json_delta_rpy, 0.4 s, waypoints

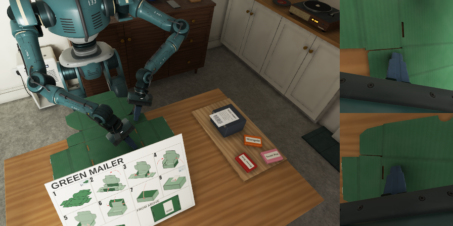R 624 27 839, 36 40 -84, 27 -91 -32, 0. L 477 95 839, 36 -40 -84, -28 -91 31, 0. Base. Camera 1191 -119 1688, -59 33 -74, 45 89 4

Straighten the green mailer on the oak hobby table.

{"right": {"position": {"x": -0.7, "y": -14.4, "z": -3.9}, "rotation": {"roll": -0.1, "pitch": 0.2, "yaw": 0.0}}, "left": {"position": {"x": 13.0, "y": 5.7, "z": -5.7}, "rotation": {"roll": 0.0, "pitch": 0.1, "yaw": 0.0}}, "base": {"forward": -0.2, "left": 0.1, "turn_left": 0.0}}
